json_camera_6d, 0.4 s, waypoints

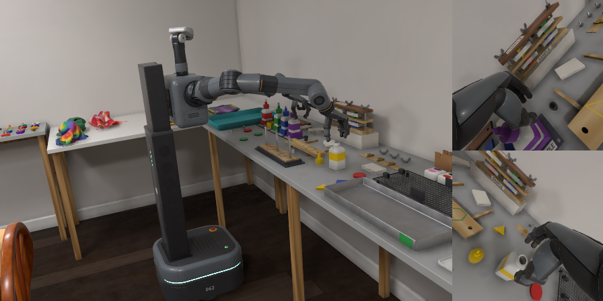R 466 -60 1837, 10 95 30, 87 -22 44, 66, tips 16 5 123, 27 88 125, 6 88 124, -13 40 67. L 396 -183 2295, 10 95 30, -99 12 -5, 32, tips 16 -23 123, 26 -71 125, 6 -71 125, -13 -40 67. Base. Camera 669, -10 -95 -29
{"right": {"position": [0.466, -0.060, 1.837], "rotation": [-0.481, -0.216, 0.850, 0.871, -0.225, 0.436], "gripper": 0.066, "thumb": [0.016, 0.005, 0.123], "index": [0.027, 0.088, 0.125], "middle": [0.006, 0.088, 0.124], "ring": [-0.013, 0.040, 0.067]}, "left": {"position": [0.396, -0.183, 2.295], "rotation": [0.084, 0.294, -0.952, -0.992, 0.117, -0.051], "gripper": 0.032, "thumb": [0.016, -0.023, 0.123], "index": [0.026, -0.071, 0.125], "middle": [0.006, -0.071, 0.125], "ring": [-0.013, -0.040, 0.067]}, "base": [0.000, 0.000, 0.000]}

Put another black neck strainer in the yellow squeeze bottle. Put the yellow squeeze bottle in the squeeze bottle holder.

{"right": {"position": [0.468, -0.053, 1.834], "rotation": [-0.474, -0.208, 0.856, 0.875, -0.223, 0.430], "gripper": 0.067, "thumb": [0.017, 0.005, 0.123], "index": [0.027, 0.088, 0.125], "middle": [0.006, 0.089, 0.124], "ring": [-0.013, 0.040, 0.067]}, "left": {"position": [0.417, -0.110, 2.291], "rotation": [0.083, 0.288, -0.954, -0.991, 0.122, -0.049], "gripper": 0.032, "thumb": [0.017, -0.023, 0.123], "index": [0.026, -0.070, 0.125], "middle": [0.006, -0.070, 0.125], "ring": [-0.013, -0.040, 0.066]}, "base": [0.000, 0.000, 0.000]}
